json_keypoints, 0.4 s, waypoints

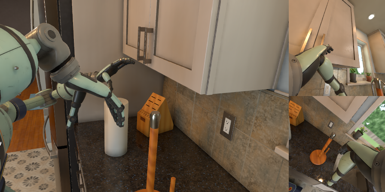R 387 -238 422, 0 0 -100, 100 0 0, 96, tips 15 -12 123, 21 106 124, 4 106 125, -13 107 122. L 565 133 429, 43 -88 -21, -56 -7 -83, 96, tips 15 36 106, 21 -130 107, 4 -131 108, -13 -131 105. Camera 305 -742 669, 36 87 -33, 93 -37 5
{"right": {"points": [386.5, -237.5, 541.9, 328.5, -237.6, 421.9, 444.5, -237.7, 421.9], "thumb": [14.9, -12.0, 123.1], "index": [21.1, 105.6, 124.2], "middle": [3.9, 106.3, 125.3], "ring": [-12.6, 106.7, 121.6]}, "left": {"points": [513.5, 238.1, 454.7, 533.1, 128.6, 381.2, 597.7, 137.3, 477.2], "thumb": [14.9, 36.3, 105.9], "index": [21.1, -129.8, 107.0], "middle": [3.9, -130.6, 108.0], "ring": [-12.6, -131.1, 104.7]}}

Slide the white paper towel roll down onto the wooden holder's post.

{"right": {"points": [386.2, -237.5, 541.9, 328.3, -237.6, 421.9, 444.3, -237.7, 421.9]}, "left": {"points": [488.6, 314.6, 366.1, 513.4, 185.4, 345.2, 585.6, 239.5, 418.1], "thumb": [14.8, 36.3, 105.8], "index": [21.0, -129.7, 107.3], "middle": [3.9, -130.1, 107.6], "ring": [-12.6, -131.2, 104.7]}}
